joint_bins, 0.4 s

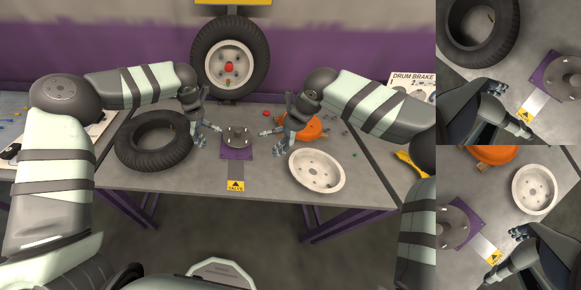R joints 116 23 69 77 76 -32 54, 543 -102 196, 0 73 -68, 1 -68 -73, 81, tips 13 -10 103, 18 89 104, 3 90 105, -11 90 102. L joints 121 22 58 81 65 -37 60, 542 104 191, 0 -74 -67, 0 -67 74, 81, tips 13 10 103, 18 -89 104, 3 -89 105, -11 -90 102. Torso joints 769. Base. Camera 131 15 638, 64 10 -76, 16 -99 0

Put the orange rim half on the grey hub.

128 128 128 129 128 128 129 255 128 128 128 128 128 128 128 128 128 128 128 128 128 129 128 129 128 128 128 255 128 128 128 128 128 128 128 128 128 128 128 128 128 184 50 132
